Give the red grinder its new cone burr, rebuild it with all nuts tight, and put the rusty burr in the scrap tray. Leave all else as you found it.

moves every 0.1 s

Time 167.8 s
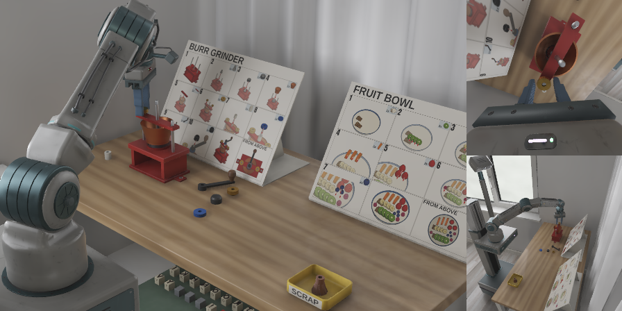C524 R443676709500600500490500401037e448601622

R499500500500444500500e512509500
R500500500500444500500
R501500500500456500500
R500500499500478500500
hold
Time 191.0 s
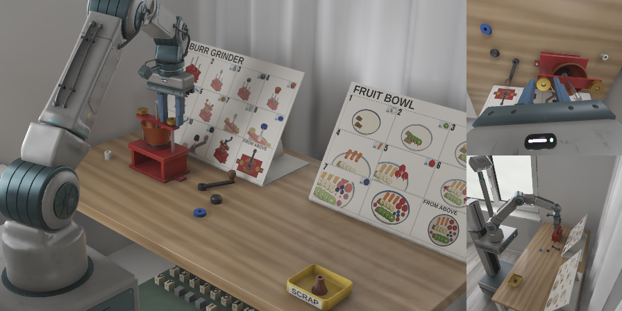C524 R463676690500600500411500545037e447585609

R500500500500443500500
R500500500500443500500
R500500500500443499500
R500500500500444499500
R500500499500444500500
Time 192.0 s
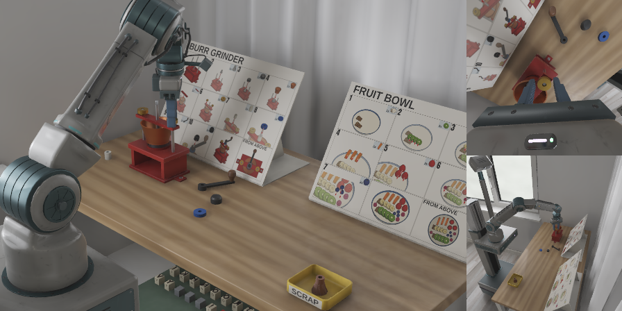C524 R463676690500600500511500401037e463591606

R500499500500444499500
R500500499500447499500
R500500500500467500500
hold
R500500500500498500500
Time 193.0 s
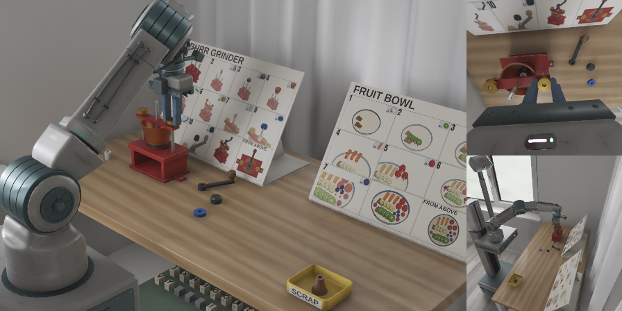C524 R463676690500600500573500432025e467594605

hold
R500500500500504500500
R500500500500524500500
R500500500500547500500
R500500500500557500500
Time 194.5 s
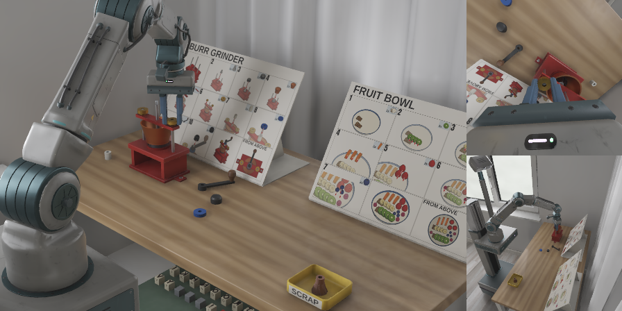C524 R463676690500600500402500518025e448586609

R500500500500559500500
R500500500500559500500
R500500500500558500500
R500500500500558500500
R500500500500559500500
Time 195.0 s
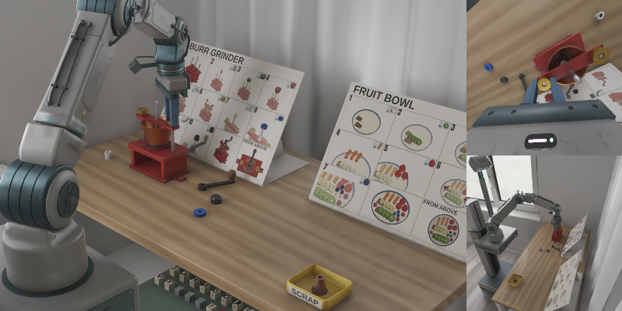C524 R463676690500600500472500596025e440585611

R500500500501559500500
R500499500501559500500e489499503
R500499500501559500500
R500499500501555500500
R500499500501534500500
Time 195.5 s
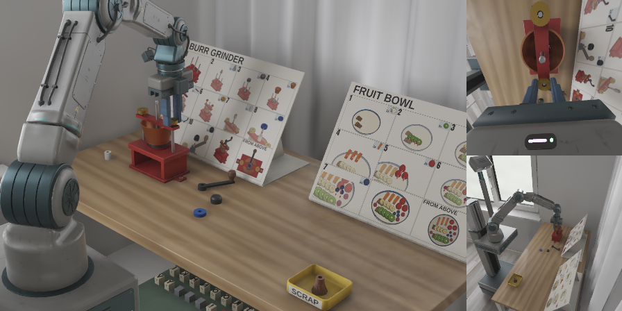C524 R463676690500600500573500569025e433585614

R500499500500512500500
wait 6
R500498500
hold
hold
R500498500500500500512
hold
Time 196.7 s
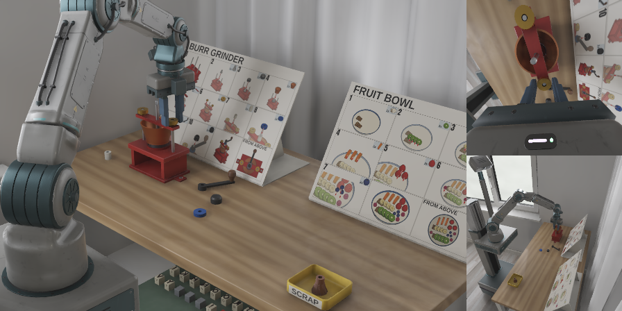C524 R463676690500600500579500561037e432585614

hold
R500501499500500500500
R500501500500487500500
R500500500500465500500
R500500499500449500500
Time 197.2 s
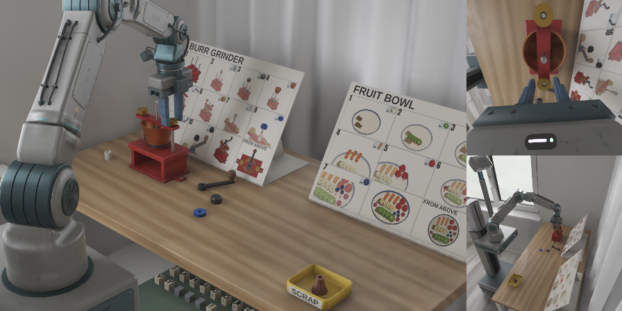C524 R463676690500600500554500584037e434585613

R500500499500444500500
R500500500500443500500
R500500500500443500500
R500500500500443500500
R500500500500443500500
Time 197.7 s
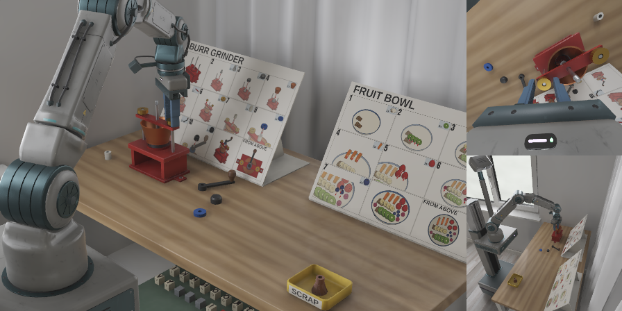C524 R463676690500600500452500588037e441584611

R500500500500444500500
R500500500500444500500
R500500500500443499500
R500500500500443499500
R500500499500443500500
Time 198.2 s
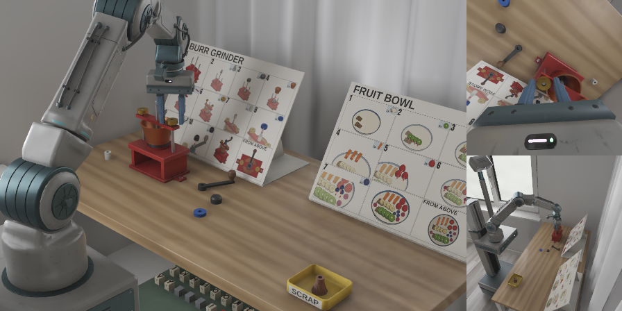C524 R463676690500600500400500500037e449585609

R500500499499443500500
R500500500500444500500e518506496
R500500501500444500500
R501500499500443500500
R500500500500443500500
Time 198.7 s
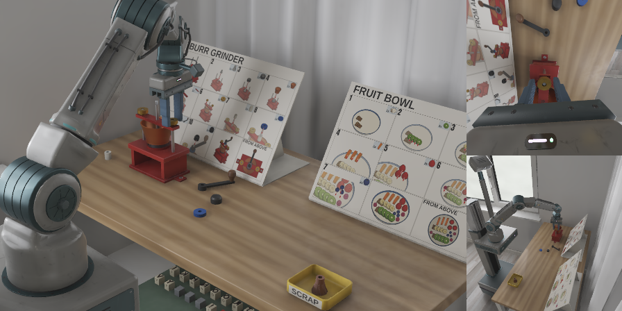C524 R463676690500600500452500412037e457588607

R499500500500444500500
R500500500500444500500
R500500500500443500500
R500500500500443500500
R500500500500456500500
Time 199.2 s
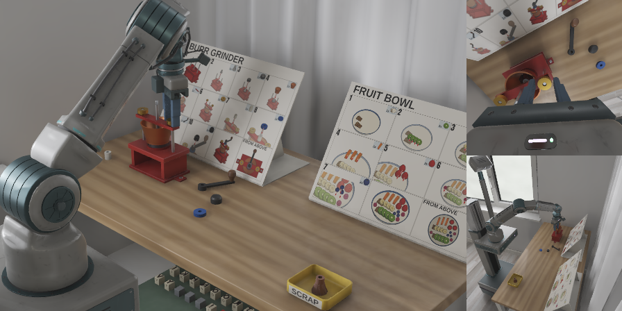C524 R463676690500600500552500415037e465593605

R500500500501479500500
R500500500
R501500499500500500500
hold
R500500500
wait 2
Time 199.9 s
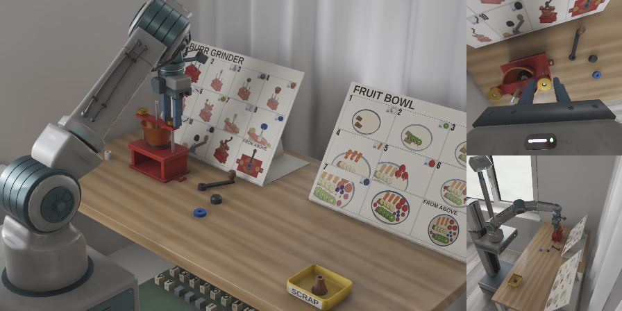C524 R463676690500600500561500421037e466593605

R500501500
hold
hold
hold
R500500500500500500480
hold
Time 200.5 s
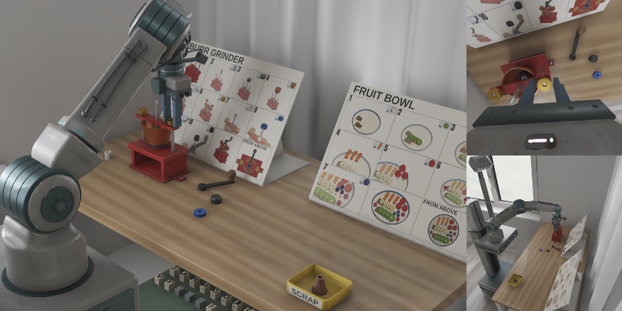C524 R463676690500600500561500420025e466593605

hold
hold
R499500500500513500500
R499500500500537500500
R499500500500553500500
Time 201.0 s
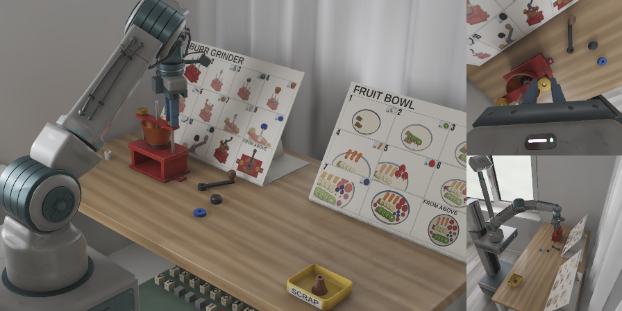C524 R463676690500600500528500404025e464592605

R499500500500558500500e488493502
R500500500500559500500
R500499500500559500500
R500499500500559500500
R499499500500559500500
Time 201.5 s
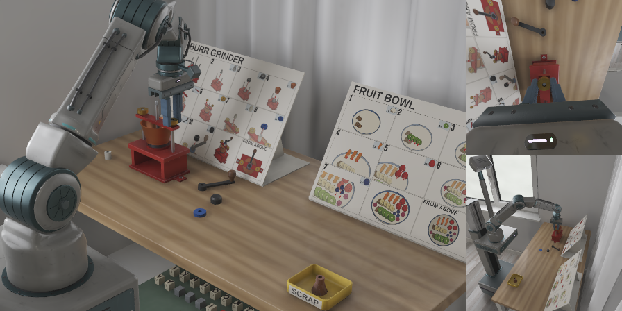C524 R463676690500600500427500432025e457588607

R499499500500559500500
R499499500500559500500
R499499500500558500500
R499499500500558500500
R499499500500559500500
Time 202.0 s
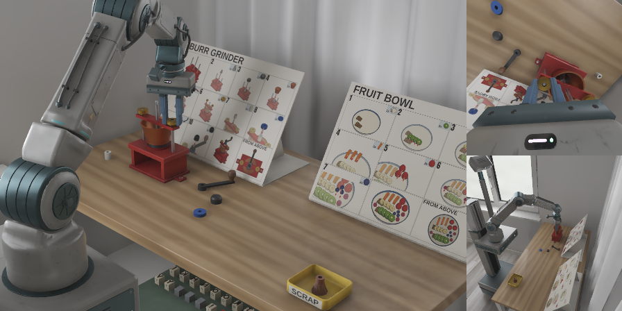C524 R463676690500600500406500535025e448586609

R499499500500559500500
R499499500501559500500
R499499500501559500500
R499499500500559500500
R499499500500559501500
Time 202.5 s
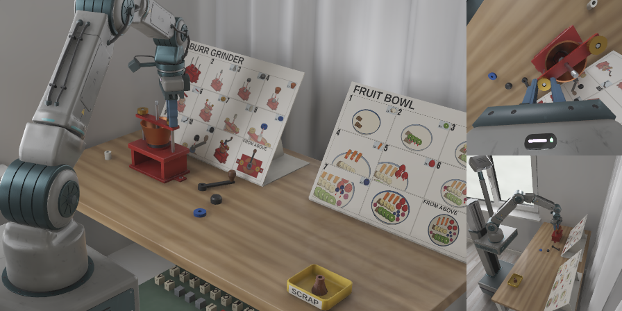C524 R463676690500600500490500599025e440585612

R499499500501559500500
R499499500501559500500
R499499500501559500500
R499499500501559500500e489501504
R499499500501545500500
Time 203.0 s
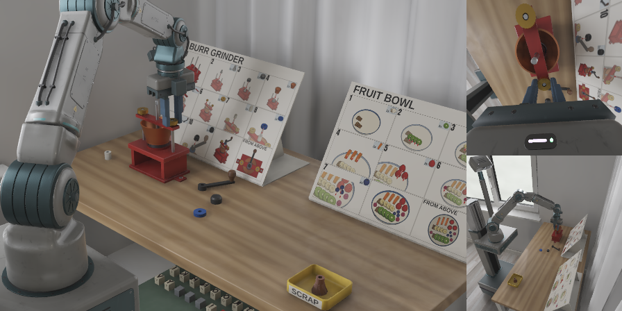C524 R463676690500600500583500555025e432585614

R499499500501522500500
hold
hold
R499499500500499500512
hold
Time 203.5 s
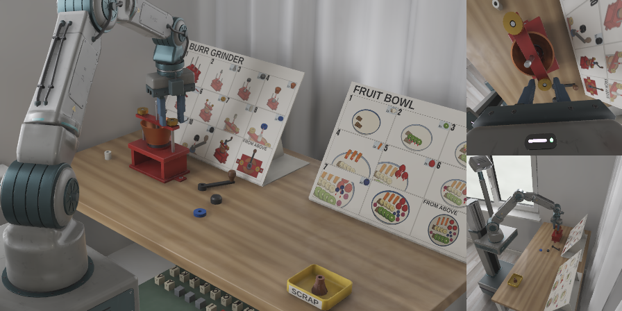C524 R463676690500600500589500546037e431585614

R500500500500496500500
R501500500500476500500
R501500499500455500500
R501500499500445500500
R500500500500443500500
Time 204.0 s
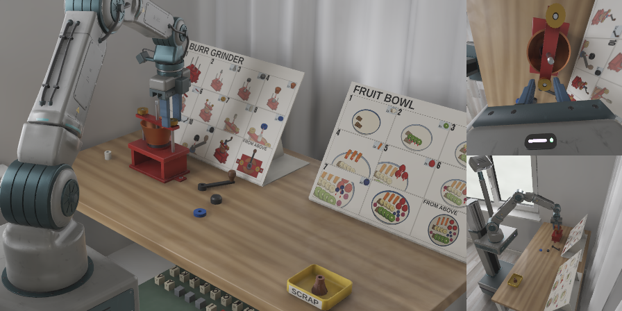C524 R463676690500600500541500591037e435585613

R500500500500443500500
R500500500500443500500
R501500500500444500500
R501500500500444500500
R500500499500443500500
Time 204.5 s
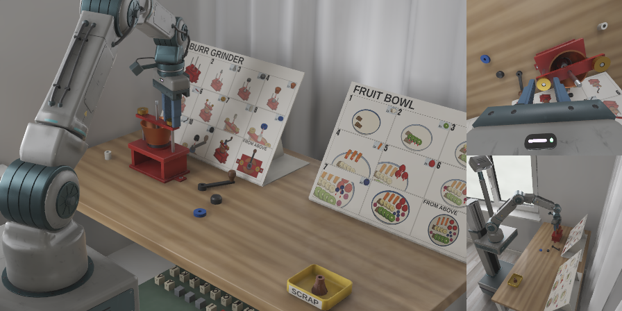C524 R463676690500600500440500580037e442585611

R500500499500443500500
R500500500500443500500
R500500500500443500500
R500500500500444499500
R500500500500444499500
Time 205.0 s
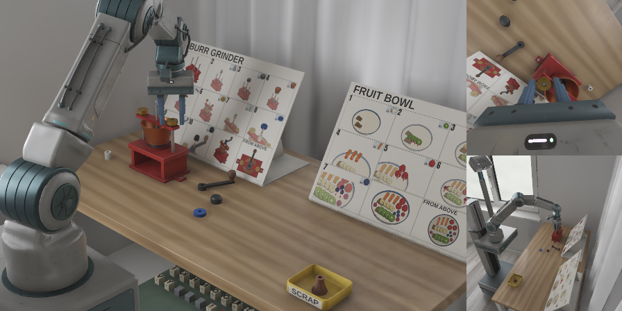C524 R463676690500600500401500485037e450586608

R500500500500443500500e518505496
R500500500499443500500
R500500500500444500500
R499500500500443500500
R501500499500443500500
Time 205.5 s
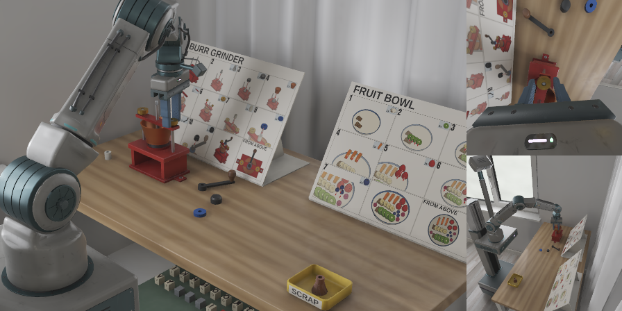C524 R463676690500600500466500406037e458589607

R501500500500444500500
R500500500500444500500
R499500500500447500500
R500500500500467500500
R500500499500488500500
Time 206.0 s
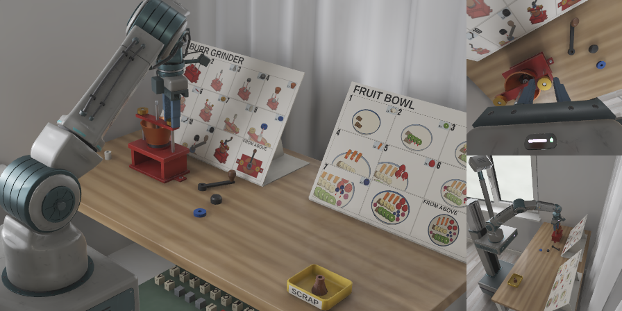C524 R463676690500600500546500411037e465593605

R500500500
hold
R500500500500501500463
hold
hold
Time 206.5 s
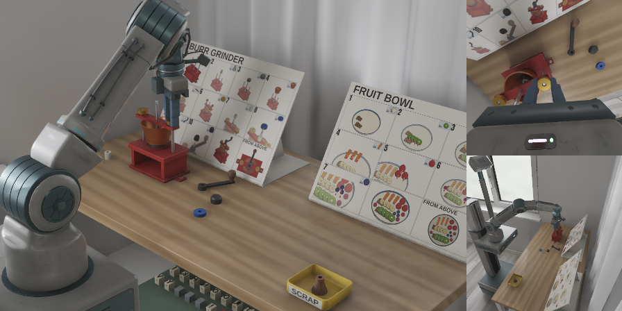C524 R463676690500600500546500411025e465593605

hold
R500500500501504500500
R500500500501523500500
R500500500500544500500e491495502
R500500500500555500500
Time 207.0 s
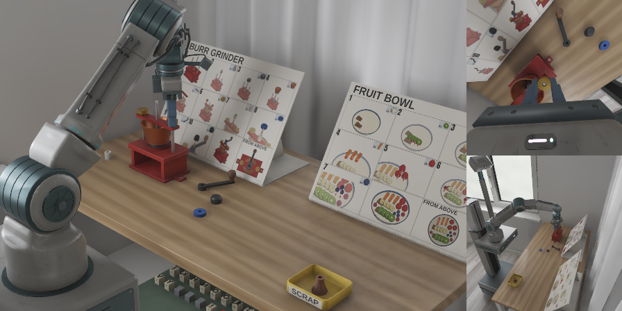C524 R463676690500600500503500400025e463591606

R500500500500557500500
R500500500500556500500
R500500500500556500500
R500500500500556500500
R500500500500556500500
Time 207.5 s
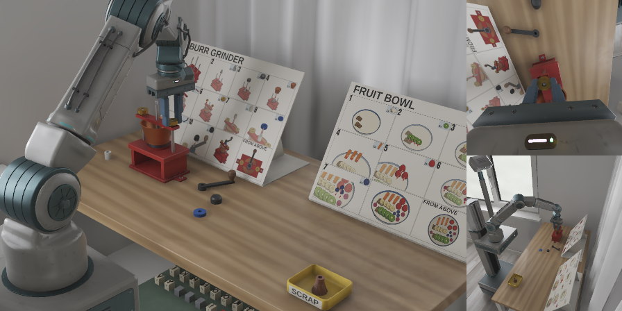C524 R463676690500600500414500449025e455588608

R500500499500557500500
R500500499500557500500
R499499499500556500500
R499499499500556500500
R499499499500556500500
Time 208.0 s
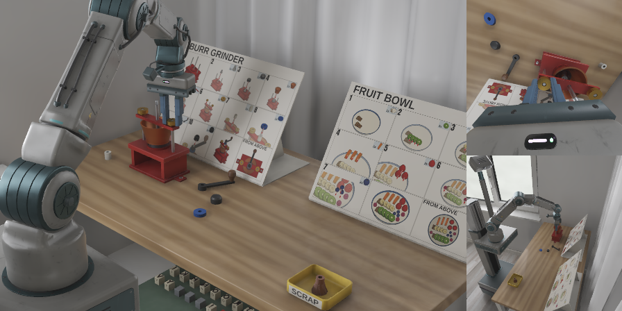C524 R463676690500600500414500550025e446585610

R499499499500556500500
R499499499501556500500
R499499500501557500500e489499503
R499499500500557500500
R499499500500556501500
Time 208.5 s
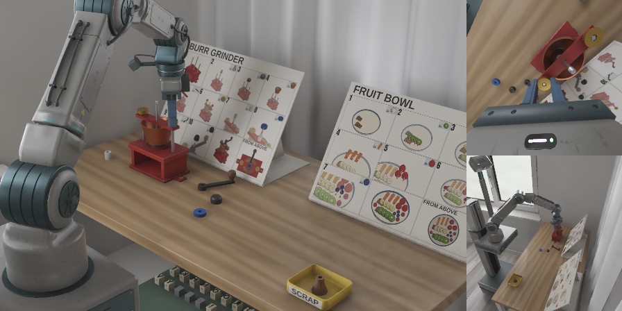C524 R463676690500600500502500600025e439585612

R499499500501556501500
R499499500501556500500
R499499500500557500500
R499499500500553500500
R499499501501533500500
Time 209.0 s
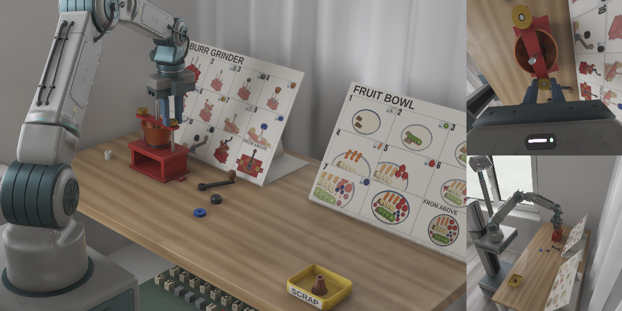C524 R463676690500600500585500553025e432585614

R499499501501512500500
hold
R499499501500501500500
hold
hold
R500500500500500500500
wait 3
R500500500500500500512
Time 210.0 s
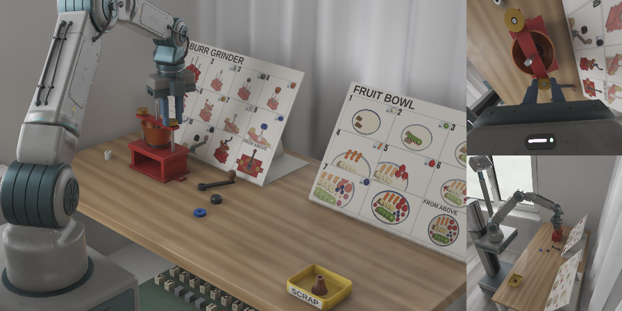C524 R463676690500600500587500549025e431585614

hold
hold
hold
R500499500
R499492500500499500500
R499483500500497500500
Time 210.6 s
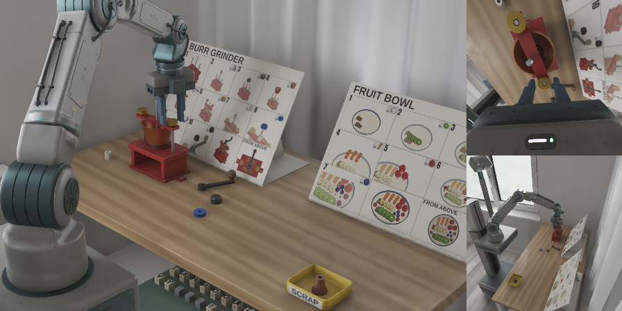C524 R463674690500600500586500550037e431585614

R495472504500485500500
R490466510500469500500
R478473521500460500500
R467487532500457500500
R462503538500456500500
